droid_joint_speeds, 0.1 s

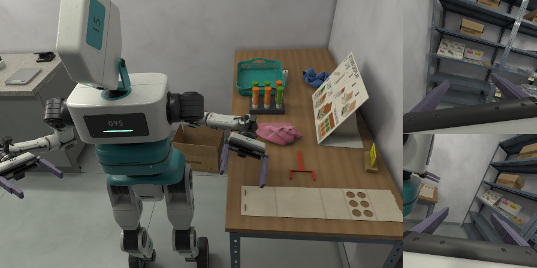R joints -34 20 57 134 -52 84 -74, 277 -257 237, 52 85 -7, 83 -49 26, 128. L joints -49 -9 75 140 -58 62 -45, 250 408 215, 99 -15 -7, -11 -92 37, 128. Torso joints 387. Base. Camera 953 359 966, -78 -8 -63, -4 100 -8

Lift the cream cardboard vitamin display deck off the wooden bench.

[0.00, 0.00, 0.00, 0.00, 0.00, 0.00, 0.00, 0.00, 0.00, 0.00, 0.00, 0.00, 0.00, 0.00, 0.00, 0.00, 0.000, 0.015, 0.000, 0.13]
